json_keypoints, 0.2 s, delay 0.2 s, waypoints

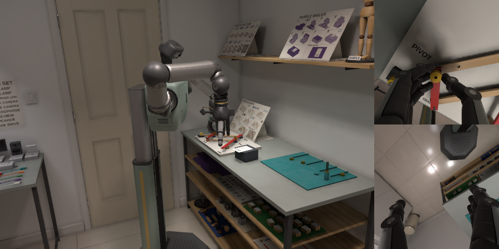R 379 -347 374, 0 -1 -100, 0 100 -1, 126, tips 0 -75 145, 23 74 147, 0 74 147, -23 74 147. L 212 719 72, 0 0 -100, 92 -38 0, 20, tips 0 18 145, 23 -12 146, 0 -19 147, -23 -13 146. Base. Camera 504 -1627 800, -21 94 -27, 98 20 -5
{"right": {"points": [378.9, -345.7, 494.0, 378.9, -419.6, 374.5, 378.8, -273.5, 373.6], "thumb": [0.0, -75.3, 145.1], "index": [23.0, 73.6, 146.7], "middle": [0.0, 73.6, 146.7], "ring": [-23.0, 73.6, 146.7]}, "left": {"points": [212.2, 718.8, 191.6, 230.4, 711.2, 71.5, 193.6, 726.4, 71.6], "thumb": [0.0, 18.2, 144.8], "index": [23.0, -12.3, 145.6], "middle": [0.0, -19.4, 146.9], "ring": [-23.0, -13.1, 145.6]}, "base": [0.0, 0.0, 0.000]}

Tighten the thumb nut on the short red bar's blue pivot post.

{"right": {"points": [379.2, -346.6, 493.7, 379.0, -419.6, 373.7, 379.0, -273.5, 373.8]}, "left": {"points": [211.0, 718.8, 190.4, 219.2, 709.5, 70.4, 203.1, 727.5, 70.4], "thumb": [0.0, 14.0, 143.5], "index": [23.0, -12.1, 145.7], "middle": [0.0, -13.9, 145.9], "ring": [-23.0, -13.6, 145.8]}, "base": [-0.1, 0.1, 0.000]}
